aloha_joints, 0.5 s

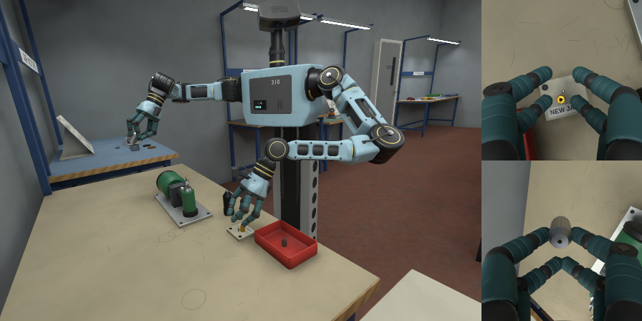R joints 89 75 -81 121 64 -77 -132, 523 -314 271, 56 -10 -82, -83 -5 -56, 17, tips 18 -18 131, 19 15 130, -19 5 127, -19 -6 127. L joints 27 45 -50 114 -145 62 -66, 495 120 59, 49 -29 -82, -51 -86 0, 20, tips 19 19 131, 19 -18 131, -19 -19 130, -19 18 130. Torso joints 725. Base. Camera 948 521 399, -74 -62 -27, -63 78 -6
[0.463, 0.777, -0.872, 1.995, -2.532, 1.090, -1.149, 0.18, 0.019, 0.019, 0.131, 0.019, -0.018, 0.131, -0.019, -0.019, 0.130, -0.019, 0.018, 0.130, 1.553, 1.303, -1.422, 2.118, 1.121, -1.353, -2.310, 0.15, 0.018, -0.018, 0.131, 0.019, 0.015, 0.130, -0.019, 0.005, 0.127, -0.019, -0.006, 0.127, 0.725, 0.000, 0.000, 0.000]

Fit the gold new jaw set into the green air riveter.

[0.440, 0.762, -0.892, 1.944, -2.565, 1.034, -1.158, 0.20, 0.019, 0.019, 0.131, 0.019, -0.019, 0.131, -0.019, -0.020, 0.131, -0.019, 0.020, 0.131, 1.554, 1.303, -1.422, 2.119, 1.120, -1.353, -2.309, 0.02, 0.018, -0.004, 0.126, 0.020, -0.010, 0.118, -0.019, -0.006, 0.121, -0.019, 0.006, 0.122, 0.725, 0.000, 0.000, 0.000]
